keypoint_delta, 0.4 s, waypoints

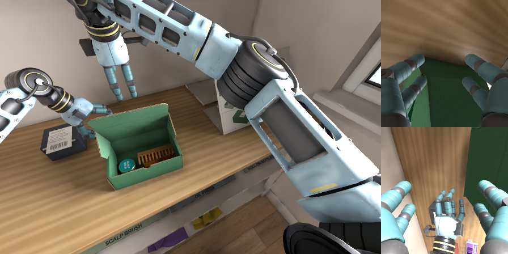R -188 218 404, -12 94 31, 35 33 -88, 87, tips 18 -52 131, 19 52 131, -19 52 131, -19 -52 131. L -300 391 393, 37 90 25, 59 -43 68, 52, tips 19 35 131, 19 -34 131, -19 -34 131, -19 35 131. Base. Camera 515, 0 71 71, 100 0 0

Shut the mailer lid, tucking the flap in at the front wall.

R499500499500502496496500504i500501499m500500500r500500500 L532516541522501471476503525t500501500i500500500m500500500r500501500 B500500500
